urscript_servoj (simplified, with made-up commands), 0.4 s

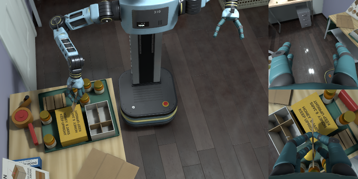R joints -23 72 23 121 -123 78 -47, 448 -444 929, 42 -16 -89, -34 -94 1, 0, tips 19 -8 130, 19 6 131, -19 7 131, -19 -7 130. L joints 103 134 -60 144 -63 65 -91, 329 368 1185, 80 -18 -57, -25 -97 -4, 112, tips 19 66 131, 19 -66 131, -19 -66 131, -19 66 131. Torso joints 685. Base. Camera 1488 -185 2547, -55 3 -84, 10 99 -3
right: servoj([-0.4029, 1.2555, 0.4023, 2.1069, -2.1516, 1.3629, -0.8172])
right: rq_move(255)
right: set_thumb([0.019, -0.008, 0.130])
right: set_index([0.019, 0.006, 0.131])
right: set_middle([-0.019, 0.007, 0.131])
right: set_ring([-0.019, -0.007, 0.130])
left: servoj([1.7951, 2.3462, -1.0438, 2.5111, -1.1012, 1.1269, -1.5936])
left: rq_move(0)
left: set_thumb([0.019, 0.066, 0.131])
left: set_index([0.019, -0.066, 0.131])
left: set_middle([-0.019, -0.066, 0.131])
left: set_ring([-0.019, 0.066, 0.131])
set_torso([0.685])
set_base([0.000, 0.000, 0.0000])

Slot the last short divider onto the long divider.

right: servoj([0.2393, 1.2282, -0.2530, 2.0950, -2.2978, 1.5728, -0.3769])
right: set_thumb([0.019, 0.000, 0.127])
right: set_index([0.019, -0.009, 0.123])
right: set_middle([-0.019, -0.008, 0.123])
right: set_ring([-0.019, 0.008, 0.123])
left: servoj([1.7940, 2.3403, -1.0373, 2.5061, -1.0979, 1.1313, -1.5909])
set_torso([0.683])
set_base([0.000, 0.000, -0.0003])
